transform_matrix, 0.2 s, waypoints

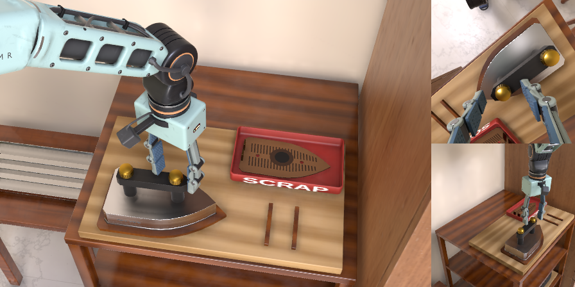R 511 -125 908, 0 0 -100, 12 99 0, 62. Base. Camera -1 -439 1751, 56 26 -79, 43 -90 1
matrix: -0.993 0.121 0.000 0.511 0.121 0.993 -0.003 -0.125 0.000 -0.003 -1.000 0.908; gripper: 0.062
base: 0.000 0.000 0.000

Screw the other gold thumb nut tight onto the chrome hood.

matrix: -0.671 -0.741 0.000 0.510 -0.741 0.671 0.005 -0.125 -0.003 0.004 -1.000 0.908
base: -0.001 0.000 0.001
